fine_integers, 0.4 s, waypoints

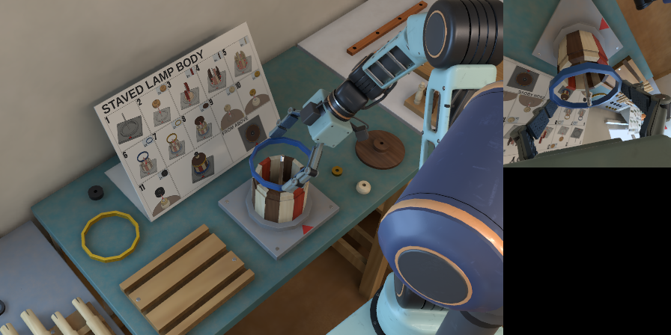R 459 -65 971, 29 52 -81, -88 48 0, 134. Base. Camera -162 518 2028, 48 -39 -78, -62 -78 1
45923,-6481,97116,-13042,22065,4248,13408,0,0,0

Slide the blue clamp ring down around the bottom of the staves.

45770,-6344,89668,-13500,21833,4379,12267,-1,4,0
